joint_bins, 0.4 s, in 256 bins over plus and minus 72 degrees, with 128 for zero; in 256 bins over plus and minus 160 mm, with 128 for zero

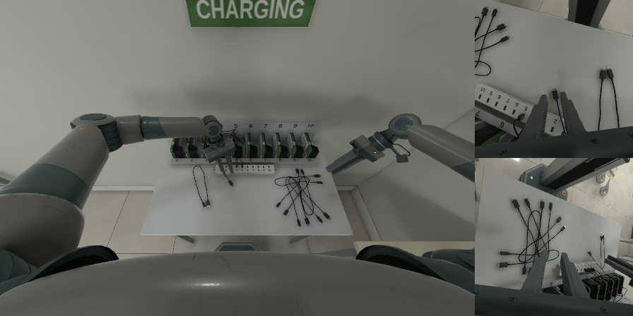R joints 34 73 -47 100 109 -78 14, 457 -400 220, -15 55 -82, 0 83 56, 28. L joints 69 26 -98 95 88 -69 96, 502 43 119, -26 -21 -94, -48 87 -6, 27. Torso joints 910. Base. Head 0 56. Camera 127 -3 803, 56 0 -83, 0 -100 0

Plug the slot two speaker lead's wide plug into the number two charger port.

128 128 128 128 128 128 128 55 122 124 124 118 125 133 129 53 129 128 128 128 128 128
